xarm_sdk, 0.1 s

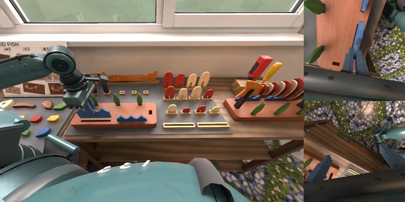R 312 -380 985, 1 0 -100, -94 35 -1, 110. L 278 359 835, 1 -1 -100, -92 -39 0, 7. Base. Head 22 45. Camera 104 31 1173, 66 27 -71, 38 -93 0
right.set_servo_cartesian([312.2, -380.0, 985.2, -179.6, 0.1, -110.4])
right.set_gripper_position(850)
left.set_servo_cartesian([277.5, 359.4, 834.5, -179.9, -0.5, -66.9])
left.set_gripper_position(55)
base.move(0.0, 0.0, 0.0)
head.move(22.3, 44.9)

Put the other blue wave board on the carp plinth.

right.set_servo_cartesian([312.1, -380.4, 985.0, -179.6, 0.1, -110.4])
left.set_servo_cartesian([273.8, 368.0, 816.3, -179.9, -0.5, -67.0])
left.set_gripper_position(1)
base.move(-0.2, 0.0, 0.0)
